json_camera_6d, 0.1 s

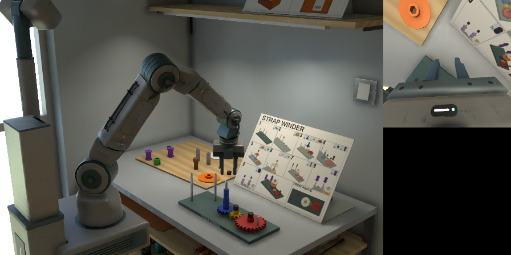R 136 161 1780, 3 89 46, 99 2 -10, 36. Base. Camera 793, -1 -95 -30
{"arm": {"position": [0.136, 0.161, 1.780], "rotation": [0.097, -0.465, 0.880, 0.995, 0.020, -0.099], "gripper": 0.036}, "base": [0.000, 0.000, 0.000]}

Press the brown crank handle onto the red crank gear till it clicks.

{"arm": {"position": [0.111, 0.140, 1.841], "rotation": [0.091, -0.423, 0.901, 0.996, 0.018, -0.093], "gripper": 0.036}, "base": [0.000, 0.000, 0.000]}
